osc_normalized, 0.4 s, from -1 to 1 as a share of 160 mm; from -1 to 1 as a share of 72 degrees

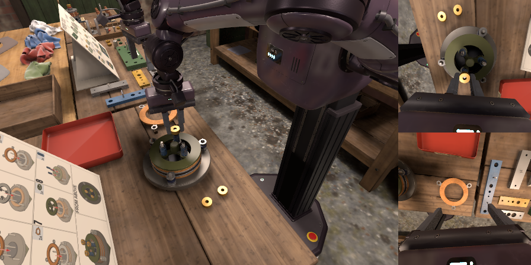R 427 -335 202, 0 1 -100, 19 -98 -1, 110. L 435 -45 129, 0 0 -100, 98 -19 0, 24. Base. Camera 574 424 537, -30 -68 -66, -90 44 -5

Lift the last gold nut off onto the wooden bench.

[0.000, 0.000, 0.000, 0.000, 0.000, 0.000, -1.00, -0.004, -0.002, 0.010, 0.001, -0.001, 0.658, 1.00, 0.000, 0.000, 0.000]
